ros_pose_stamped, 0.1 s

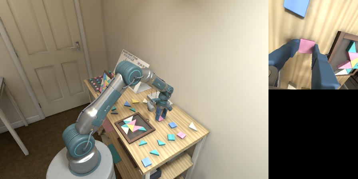R 580 -161 23, -17 9 -98, -88 43 19, 42. Base. Camera -205 -511 840, 68 49 -55, 58 -82 -1
pose: {position: {x: 0.5800, y: -0.1612, z: 0.0233}, orientation: {x: 0.528, y: -0.844, z: -0.083, w: 0.051}}
gripper: {position: 0.0423}
base: {forward: 0.0000, left: 0.0000, turn_left: 0.000}

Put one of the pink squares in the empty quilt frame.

pose: {position: {x: 0.5798, y: -0.1607, z: 0.0241}, orientation: {x: 0.528, y: -0.844, z: -0.083, w: 0.051}}
gripper: {position: 0.0373}
